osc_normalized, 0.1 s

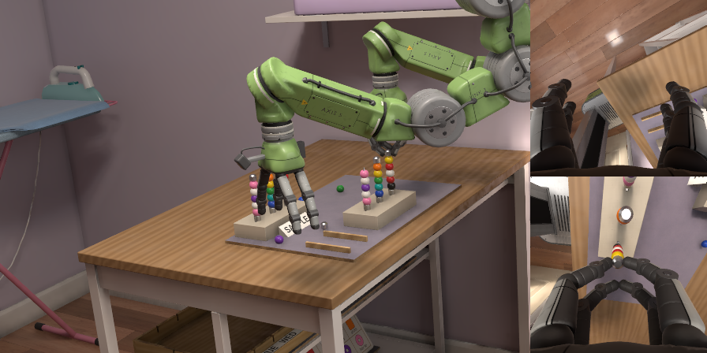R 427 -79 149, 0 0 -100, 99 13 0, 12, tips 18 -14 146, 18 13 146, -18 7 144, -18 -7 143. L 408 435 157, 0 0 -100, 84 -54 0, 126, tips 18 74 147, 18 -74 147, -18 -74 147, -18 74 147. Base. Camera -432 1773 676, 53 -80 -27, -85 -52 -11

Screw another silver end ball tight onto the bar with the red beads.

[-0.019, 0.002, -0.001, -0.001, -0.001, -0.227, 1.00, 0.000, 0.000, 0.000, 0.000, 0.000, 0.000, 0.000, 0.000, 0.000, 0.000, 0.000, 0.000, 0.000, 0.000, 0.000, 0.000, 0.000, 0.000, -1.00, 0.000, 0.000, 0.000, 0.000, 0.000, 0.000, 0.000, 0.000, 0.000, 0.000, 0.000, 0.000, 0.000, 0.000, 0.000]
